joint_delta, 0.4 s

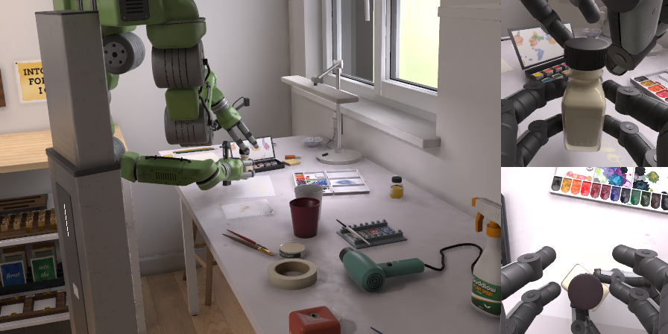R joints -58 22 39 51 103 127 -69, 482 207 140, 50 -16 -85, -31 -95 1, 49, tips 19 -32 147, 18 33 147, -18 31 147, -18 -31 147. L joints -38 -41 39 86 74 86 -22, 459 203 75, 81 56 -17, 57 -82 0, 27, tips 18 21 145, 18 -22 146, -18 -23 146, -18 22 146. Torso joints 645. Base. Camera -527 -1574 649, 48 84 -27, 86 -51 -5

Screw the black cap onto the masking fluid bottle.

R558550503448603580428497t500501500i500498500m500501500r500500500 L500500500500500500500485t500468484i501546472m501547471r501454472 B500500500
